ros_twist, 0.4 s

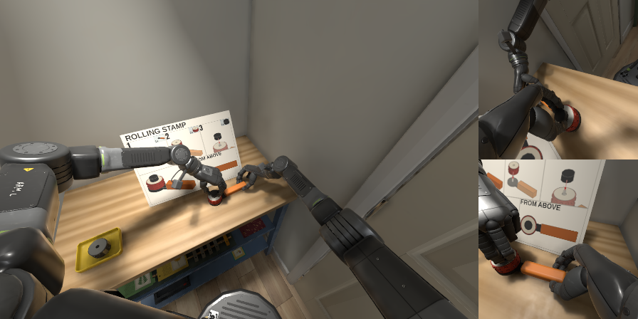R 535 110 19, -37 43 -83, 76 65 0, 23, tips 15 28 124, 23 65 125, 6 66 125, -11 43 56, -22 42 50. L 447 208 53, 0 0 -100, -22 98 0, 21, tips 15 -29 124, 24 -66 125, 6 -65 125, -10 -43 56, -22 -41 51. Base. Camera 71 20 659, 68 15 -71, 22 -98 0

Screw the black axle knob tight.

right_twist: {linear: {x: 0.000, y: 0.000, z: 0.000}, angular: {x: 0.00, y: 0.00, z: 0.00}}
right_gripper: {position: 0.007}
right_thumb: {thumb_x: 0.000, thumb_y: 0.000, thumb_z: 0.000}
right_index: {index_x: 0.000, index_y: 0.000, index_z: 0.000}
right_middle: {middle_x: 0.000, middle_y: 0.000, middle_z: 0.000}
right_ring: {ring_x: 0.000, ring_y: 0.000, ring_z: 0.000}
right_little: {little_x: 0.000, little_y: 0.000, little_z: 0.000}
left_twist: {linear: {x: 0.000, y: 0.000, z: 0.001}, angular: {x: 0.00, y: 0.00, z: -1.90}}
left_gripper: {position: 0.007}
left_thumb: {thumb_x: -0.003, thumb_y: 0.024, thumb_z: 0.007}
left_index: {index_x: 0.001, index_y: -0.011, index_z: 0.001}
left_middle: {middle_x: 0.000, middle_y: -0.013, middle_z: 0.004}
left_ring: {ring_x: 0.000, ring_y: 0.000, ring_z: 0.000}
left_little: {little_x: 0.000, little_y: 0.000, little_z: 0.000}
cmd_vel: {linear: {x: 0.000, y: 0.000}, angular: {z: 0.000}}
